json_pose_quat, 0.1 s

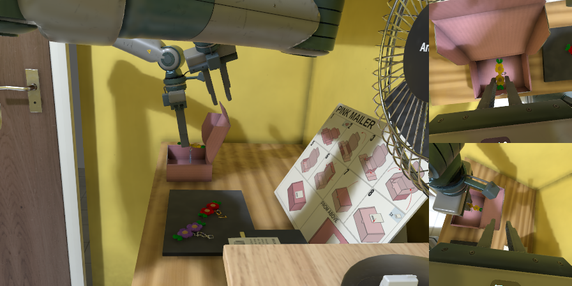R 725 -7 250, 51 10 -85, 69 -64 34, 30. L 702 112 96, 12 -12 -99, -69 -73 1, 25. Base. Camera -41 -614 416, 74 60 -30, 64 -77 5
{"right": {"position": [0.725, -0.007, 0.250], "rotation": [0.069, 0.868, 0.417, 0.262], "gripper": 0.030}, "left": {"position": [0.702, 0.112, 0.096], "rotation": [0.036, 0.925, -0.369, 0.079], "gripper": 0.025}, "base": [0.000, 0.000, 0.000]}

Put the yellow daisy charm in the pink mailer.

{"right": {"position": [0.725, -0.008, 0.250]}, "left": {"position": [0.702, 0.113, 0.070], "gripper": 0.024}}
